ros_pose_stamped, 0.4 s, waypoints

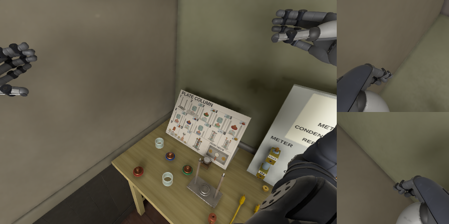R 295 -441 730, 87 49 0, 48 -85 21, 96, tips 15 -12 123, 21 106 124, 4 106 125, -13 107 122, -28 104 102. L 529 29 665, -22 -97 4, -89 18 -41, 96, tips 15 12 123, 21 -106 124, 4 -106 125, -13 -107 122, -28 -104 102. Base. Head -34 38. Camera 123 -48 783, 66 -44 -61, -56 -83 0
right_pose: {position: {x: 0.2952, y: -0.4409, z: 0.7296}, orientation: {x: -0.663, y: -0.249, z: -0.698, w: 0.105}}
right_gripper: {position: 0.0960}
right_thumb: {thumb_x: 0.0149, thumb_y: -0.0120, thumb_z: 0.1231}
right_index: {index_x: 0.0211, index_y: 0.1056, index_z: 0.1242}
right_middle: {middle_x: 0.0039, middle_y: 0.1063, middle_z: 0.1253}
right_ring: {ring_x: -0.0126, ring_y: 0.1067, ring_z: 0.1216}
right_little: {little_x: -0.0282, little_y: 0.1043, little_z: 0.1022}
left_pose: {position: {x: 0.5292, y: 0.0292, z: 0.6645}, orientation: {x: 0.309, y: -0.620, z: 0.559, w: 0.456}}
left_gripper: {position: 0.0960}
left_thumb: {thumb_x: 0.0150, thumb_y: 0.0120, thumb_z: 0.1231}
left_index: {index_x: 0.0211, index_y: -0.1056, index_z: 0.1242}
left_middle: {middle_x: 0.0040, middle_y: -0.1062, middle_z: 0.1253}
left_ring: {ring_x: -0.0126, ring_y: -0.1069, ring_z: 0.1215}
left_little: {little_x: -0.0281, little_y: -0.1044, little_z: 0.1022}
base: {forward: 0.0000, left: 0.0000, turn_left: 0.000}
head: {pan: -0.589, tilt: 0.656}

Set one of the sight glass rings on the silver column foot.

right_pose: {position: {x: 0.2949, y: -0.4413, z: 0.7296}, orientation: {x: -0.663, y: -0.248, z: -0.698, w: 0.105}}
left_pose: {position: {x: 0.5287, y: 0.0287, z: 0.6648}, orientation: {x: 0.309, y: -0.620, z: 0.559, w: 0.456}}
base: {forward: 0.0156, left: -0.0018, turn_left: -0.240}
